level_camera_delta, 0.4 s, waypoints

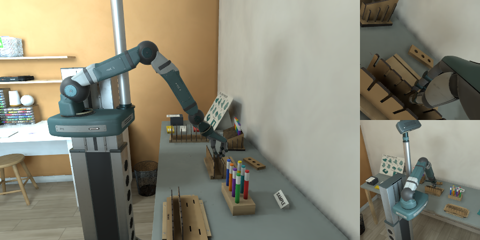R 181 458 1027, 0 100 0, 99 0 11, 1, tips 15 39 125, 22 55 127, 4 54 126. Base. Camera 534, -1 26 97, 100 2 0

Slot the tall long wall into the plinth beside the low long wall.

R500497500500500500499t501509496i499494497m500497498 B500500500
